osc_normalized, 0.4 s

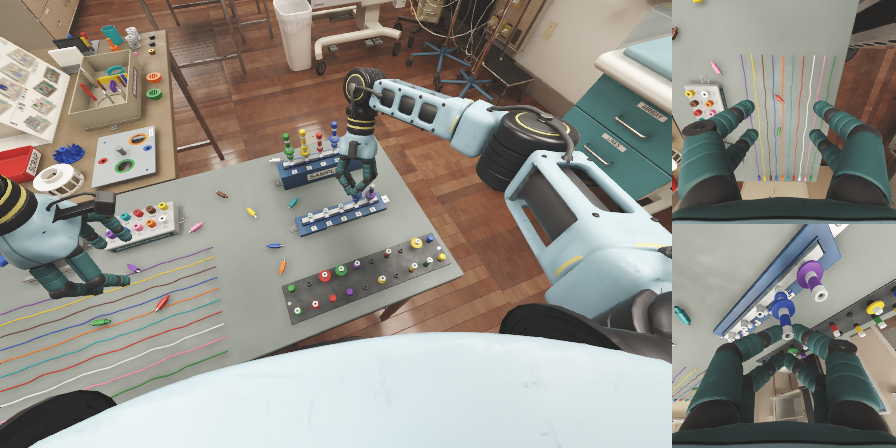R 490 -122 116, -43 14 -89, -51 -85 12, 4, tips 19 -7 128, 19 14 132, -19 5 130, -19 -5 130. L 314 304 253, 0 -1 -100, -98 -19 0, 61, tips 18 38 131, 19 -39 131, -19 -38 131, -19 38 131. Base. Head -10 60. Camera 119 -10 608, 49 -9 -87, -17 -99 0

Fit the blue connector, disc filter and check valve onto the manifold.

[-0.011, -0.007, 0.095, 0.010, -0.001, -0.027, 0.59, 0.003, -0.154, 0.047, 0.000, 0.224, 0.072, 0.000, 0.217, 0.080, 0.000, -0.217, 0.079, 0.000, 0.000, 0.000, 0.000, 0.000, 0.000, -0.09, 0.000, 0.000, 0.000, 0.000, 0.000, 0.000, 0.000, 0.000, 0.000, 0.000, 0.000, 0.000, 0.000, 0.000, 0.000, 0.000, 0.000]
